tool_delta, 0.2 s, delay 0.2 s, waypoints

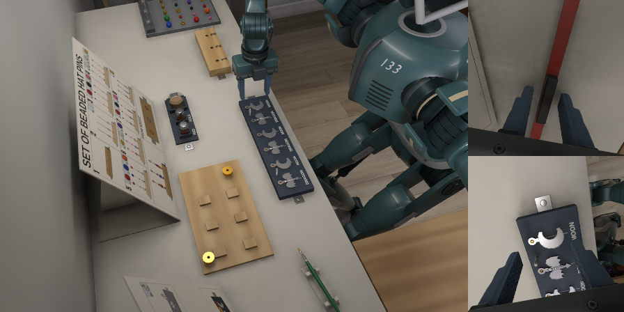R 34 769 846, 0 100 0, 96 0 27, 60. L 210 822 45, 0 100 0, 96 0 28, 31. Base. Camera 843, -2 78 63, 100 3 0

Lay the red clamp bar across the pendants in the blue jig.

R500500500500500500500 L499500500500500500488 B500500500
